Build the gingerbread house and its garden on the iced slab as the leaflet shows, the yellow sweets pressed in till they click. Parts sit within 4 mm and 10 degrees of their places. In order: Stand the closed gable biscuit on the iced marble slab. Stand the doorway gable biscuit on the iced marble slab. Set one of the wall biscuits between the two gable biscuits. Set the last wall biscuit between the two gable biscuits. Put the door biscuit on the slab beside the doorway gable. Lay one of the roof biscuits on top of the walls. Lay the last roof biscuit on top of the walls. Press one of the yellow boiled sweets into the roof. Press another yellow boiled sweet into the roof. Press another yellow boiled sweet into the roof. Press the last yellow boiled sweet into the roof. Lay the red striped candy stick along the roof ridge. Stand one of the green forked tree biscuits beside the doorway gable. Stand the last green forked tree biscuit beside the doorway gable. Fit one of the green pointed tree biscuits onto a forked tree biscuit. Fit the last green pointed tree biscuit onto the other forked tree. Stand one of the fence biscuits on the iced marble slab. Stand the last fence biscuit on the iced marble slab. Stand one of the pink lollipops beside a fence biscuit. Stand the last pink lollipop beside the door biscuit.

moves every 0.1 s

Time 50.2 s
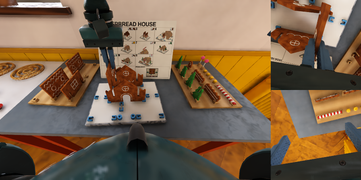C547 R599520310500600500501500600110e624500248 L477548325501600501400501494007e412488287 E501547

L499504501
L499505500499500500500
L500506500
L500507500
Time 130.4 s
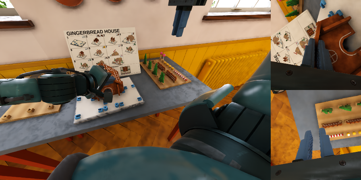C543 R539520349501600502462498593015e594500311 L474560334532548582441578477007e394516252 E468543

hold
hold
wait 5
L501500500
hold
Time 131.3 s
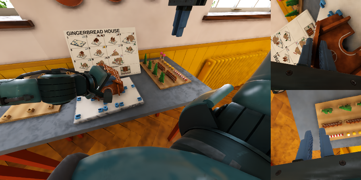C543 R539520349501600502462498593015e594500311 L474560334532548582441578477015e394516252 E468543

hold
hold
R503507510501496499511 L497495491e496492492
R507516521502492498500e500514511 L494489482
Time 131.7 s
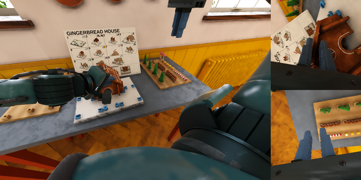C543 R540522352502600503459498591022e594500312 L473559331532548582441578477015e393515251 E468543

R510523530504489497500e500523517 L491486478
R512528537505486496500e500525517 L489485477499499500500
R512530541505485495500 L484484478497495499500
R513531542505484495500 L479484481495491497500
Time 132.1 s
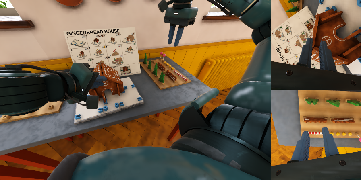C543 R545534369507599511440495580026e594510319 L467552321528550582444578472015e389509241 E468543

R513531542506484496500 L473485486492489496500
R512531542506484496500 L469486491491487495500e495484473
R512531542506484496500 L468488496491486495500
R512531543506484495500 L466489499490485495500
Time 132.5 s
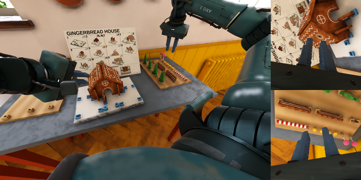C543 R550548388509597520422494562026e593514322 L453546317517559579458576451015e386503229 E468543

R513531543506484495500 L465489497490485495500
R512531542506484496500e494513510 L464489492490485495500
R511530542506484496500e493517511 L464489484491485495500
R511531542506484496500 L465490477491486495500
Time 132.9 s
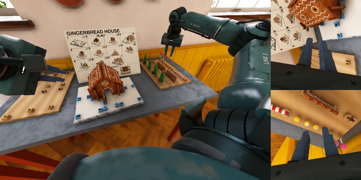C543 R555562407509595530409496541026e590520326 L438541312505569572477571433015e384501220 E468543

R511532541506484496500 L467491472491486494500e494500469
R510531540506485496500 L467490469490485495500
R508527534505488497500 L469490465490485495500
R505522525504491498500 L471491463490486495500
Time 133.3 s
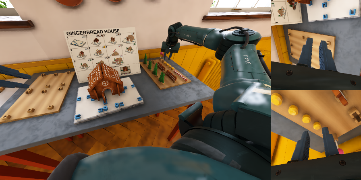C543 R559575422508592538402499522026e584524331 L424537297497579561499561421015e382503206 E468543

R502512514503494499500 L472491461490486495500
L474490460490485495500e500504471
R499499501501500500500 L475490461490485495500
R500499500 L475490464490485495500
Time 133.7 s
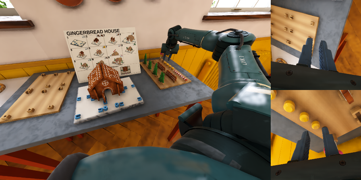C543 R559577425507591540402499518026e582526333 L413533280493587548522548415015e381505193 E468543

L474490468490485495500
L473490471490485496500
L472491473490485496500
L470491474490485495500
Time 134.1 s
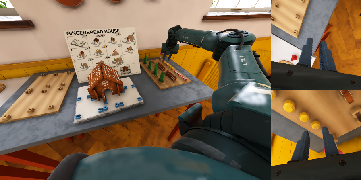C543 R559577425507591540402499518026e582526332 L401528267491594533544533416015e381508187 E468543

L470490475490485495500e502500492
L470490476490485495500
L471490476490485496500
L471491475490485496500
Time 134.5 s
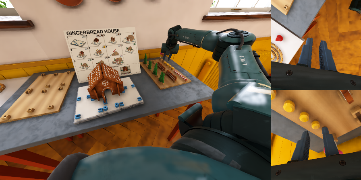C543 R559577425507591540402499519026e582526332 L388524255494598517563517425015e381509184 E468543

L472492476490485496500e505493494
L473492478491486496500e513481488
L477494480492488496500e516477487
L480497482493490497500e514481490
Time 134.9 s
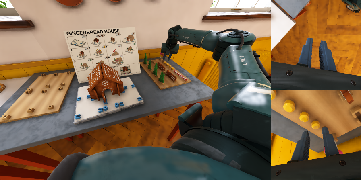C543 R559577425507591540402499519026e582526332 L378521246499600503578502437015e385503179 E468543

L487499489496493499500e508489495
hold
L499500500499500500500
hold
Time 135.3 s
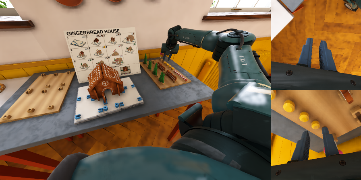C543 R559577425507591540402499519026e582526332 L375521244500600500580500440015e388500178 E468543

L500500500
R500501500
R500506502
R500513504499500501500
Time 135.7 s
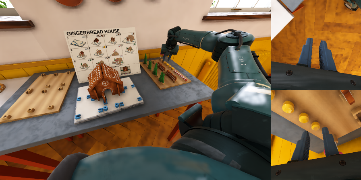C543 R559579425507592540402499519026e582526333 L376521244500600500580500440015e388500178 E468543

R500516506
R501515506
R501509504
hold
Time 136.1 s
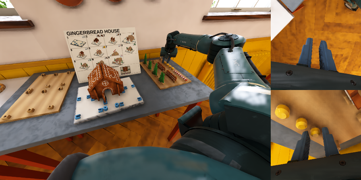C543 R559584427506592539402499519026e579529334 L376521244500600500580500440015e388500178 E468543

R500500500
hold
R500500500500500500487
hold
hold
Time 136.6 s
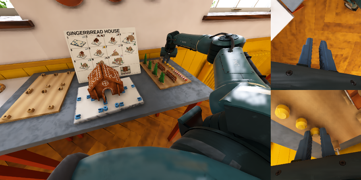C543 R559584427506592539402499518017e579529334 L376521244500600500580500440015e387500178 E468543

hold
hold
R500492500
R499483500
R494473496500498499500
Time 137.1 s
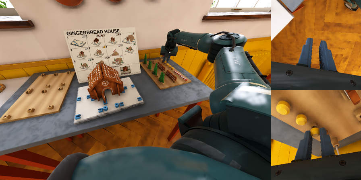C543 R559580427506592539402498518017e579527334 L376521244500600500580500440015e388500178 E468543

R486466490500496497500
R475470482499494495500
R464479476498491494500
R459486473498490493500e498486497
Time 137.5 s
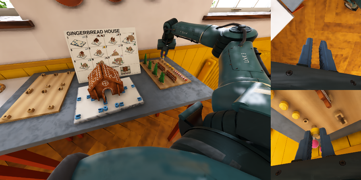C543 R549568420508592539401505509017e581522332 L376521244500600500580500440015e388500178 E468543

R458489472499490492500e495486498
R458490471498489492500e491487500
R457491471498489493500
R457491472498489493500
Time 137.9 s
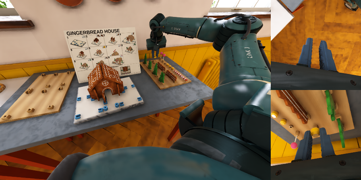C543 R530563406513591540402517493017e577516332 L376521244500600500580500440015e388500178 E468543

R457490472498489493500
R457489471498490493500
R457489471498489492500
R457490472498489492500e471484502
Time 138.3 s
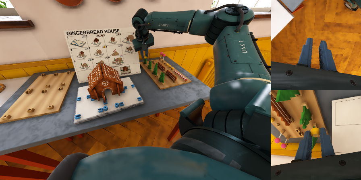C543 R511558393517590540407529476017e567511334 L376521244500600500580500440015e388500178 E468543

R457491472498490493500e469484501
R458490471499489493500e468486500
R458490471499489493500e466488499
R457489472498489493500e463488497
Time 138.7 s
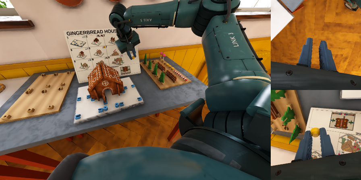C543 R493554380521588542416539461017e553504334 L375521244500600500580500440015e387500178 E468543

R457490472498489493500
R457490472499490493500
R457490472499490492500
R457490472498489492500
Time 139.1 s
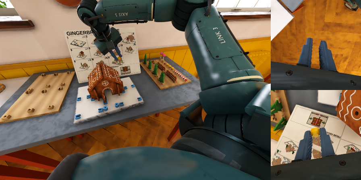C543 R474550367525586544429547448017e535500331 L376521244500600500580500440015e388500178 E468543

R458490472498489493500
R458489472499489493500
R458490472499489493500
R458499473499490493500
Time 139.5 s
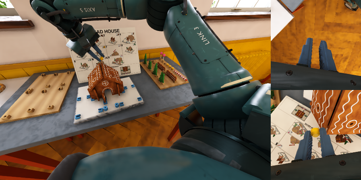C543 R455545355527584546445553436017e516499324 L376521244500600500580500440015e388500178 E468543

R461511475499490494500
R473523482499493496500e473510488
R487529491500496498500
R496521498
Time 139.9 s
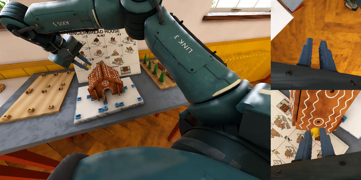C543 R443554347528583549456556430017e503503318 L376521244500600500580500440015e388500178 E468543

R499509500
hold
hold
R502501502
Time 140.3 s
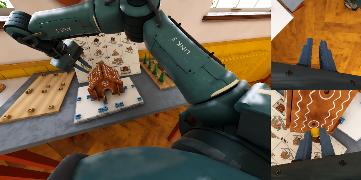C543 R443556346528583549456556430017e503504319 L376521244500600500580500440015e388500178 E468543

R504503503
R504505502499501499500
R504505502
R504505502500500500500
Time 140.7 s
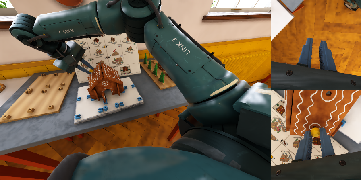C543 R445558347529583548456556430017e504505320 L376521244500600500580500440015e388500178 E468543

R503504501
R503503501
R502503501
R502503501
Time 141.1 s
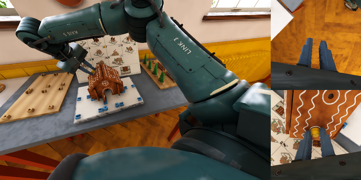C543 R446559348528583548456556430017e505505321 L376521244500600500580500440015e388500178 E468543

R502503501
R502504501
hold
hold
R503505502
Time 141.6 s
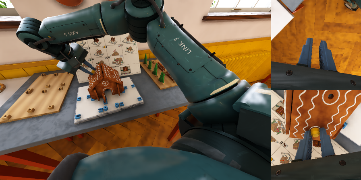C543 R446559348528583549456556430017e505505321 L376521244500600500580500440015e388500178 E468543

R504506502
R504506502
R505507502
hold
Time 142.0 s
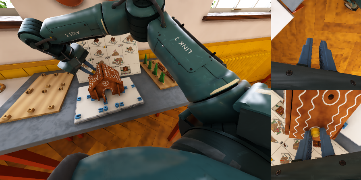C543 R446560348527583549456556430017e506505322 L376521244500600500580500440015e388500179 E468543

hold
R502503501
R500499500500500500510
R500498500500500500509
hold
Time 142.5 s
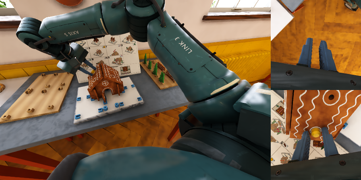C543 R446559348528583549456556430026e506505321 L376521244500600500580500440015e388500178 E468543

hold
hold
hold
R497490496
R496479493
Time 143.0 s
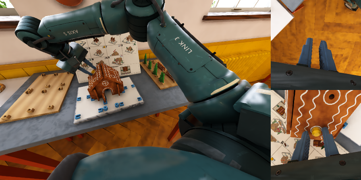C543 R446558347528583549456556430026e505504321 L376521244500600500580500440015e388500178 E468543

R504468498501502502500
R516464507501504503500
R531476517501508505500
R540493524501510507500
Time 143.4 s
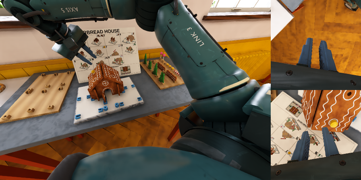C543 R453545350527583548448555434026e513498322 L376521244500600500580500440015e388500178 E468543

R545506527501511508500
R545511526501512508500
R545513525501512507500e545503514
R545514526501511507500e545504510
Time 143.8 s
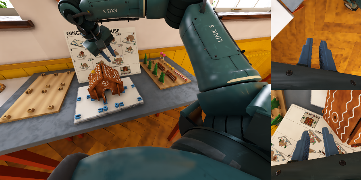C543 R472548362525586545432548445026e534499330 L376521244500600500580500440015e388500178 E468543

R545513526501511507500
R545513526501511508500
R545513526502511508500
R545513526501512507500
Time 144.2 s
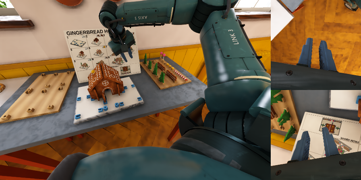C543 R492554374521588543418540459026e554503333 L376521244500600500580500440015e388500178 E468543

R544513526501512507500
R545514525501511507500e537514498
R545514525502511508500e537514495
R545512526502511508500e535516494
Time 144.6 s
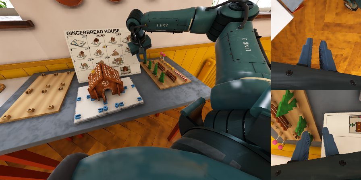C543 R512560385518590541408529475026e571510332 L376521244500600500580500440015e388500178 E468543

R545512526501511507500e531517494
R545513526501511507500e528517493
R544513526502511508500e525515492
R544513526502511508500e521515493
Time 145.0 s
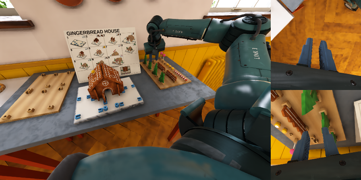C543 R531566397513591539402518491026e583517329 L375521244500600500580500440015e387500178 E468543

R545512526502512507500
R545513526502512507500
R544513526501511508500
R543513525501510507500
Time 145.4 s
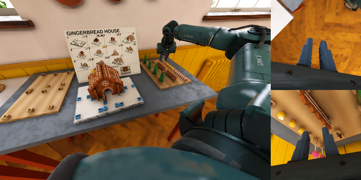C543 R551571410509592539401506509026e590523327 L376521244500600500580500440015e388500178 E468543

R535515520502508505500
R524515514502506504500
R512509507
R503502502500501501500
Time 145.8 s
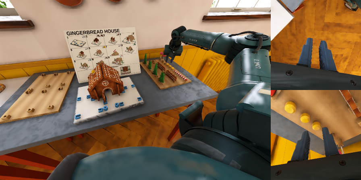C543 R562577416507592539402499518026e591527327 L376521244500600500580500440015e387500178 E468543

hold
hold
hold
R500500500
R500504502
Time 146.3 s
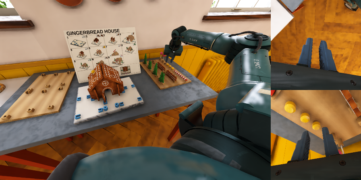C543 R562577416506592539402499519026e591527327 L376521244500600500580500440015e388500178 E468543

R499511505
R499515507
R501515506
R501511504501500500500
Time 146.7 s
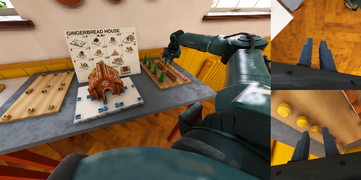C543 R562582419506592539402499518026e589528329 L376521244500600500580500440015e388500178 E468543

R500505502
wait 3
R500500500500500500487
hold
hold
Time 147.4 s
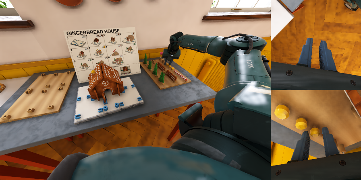C543 R562584419506591540402499519026e589528329 L376521244500600500580500440015e388500178 E468543

hold
hold
R500500500
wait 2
R500495500
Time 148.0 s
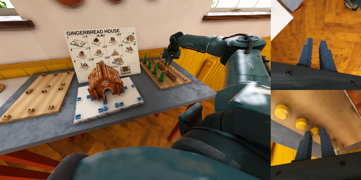C543 R562584419506592540402499519017e589528329 L376521244500600500580500440015e388500178 E468543

R500486500
R496477496500498499500
R489470490499495497500
R481468482498492496500
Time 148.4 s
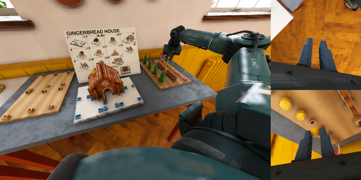C543 R560574417507591540401501515017e590526328 L376521244500600500580500440015e387500178 E468543

R473472475497489495500
R469477470496487494500
R466481468496486493500
R465485467496485493500
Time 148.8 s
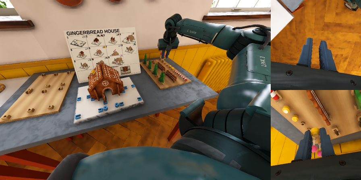C543 R547563404508592538401511496017e590523326 L376521244500600500580500440015e388500178 E468543

R464487466496485493500
R463489466496485494500
R464491466496485493500
R464491466496484493500e487486504
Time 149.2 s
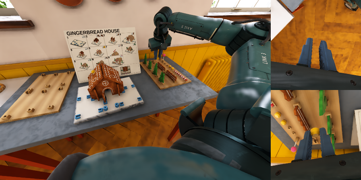C543 R532558389510593535406521473017e587519328 L376521244500600500580500440015e388500178 E468543

R464491465496484493500e484483504
R464492465496485493500e482484505
R464493466496485493500e478485506
R464493466496485493500e475485506
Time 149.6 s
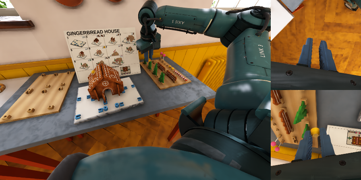C543 R516555373513593533418529450017e579512330 L376521244500600500580500440015e387500178 E468543

R464492466496485494500e474484505
R465492466496485494500e472484504
R465492467496484493500e469484503
R464492467496484493500e466484502
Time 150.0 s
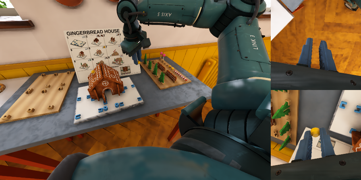C543 R501551358516594532436534431017e567505331 L375521244500600500580500440015e387500178 E468543

R464491466497485494500
R465492466497485494500
R465492467496485493500
R464493467496485493500
